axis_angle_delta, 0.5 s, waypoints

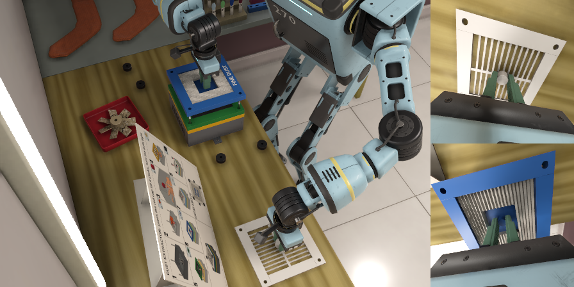R 427 -66 165, 0 0 -100, -31 -95 0, 15. L 570 419 20, 0 -1 -100, -31 -95 1, 22. Base. Camera 1068 720 1240, -39 -44 -81, -76 65 0

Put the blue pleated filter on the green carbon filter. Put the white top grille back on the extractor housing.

right position: 0.2 0.2 -0.6; rotation: 0.52 -0.29 -0.80 0.3; gripper: 0.0
left position: 0.0 0.0 0.0; gripper: 0.0
base: 0.0 0.0 0.0
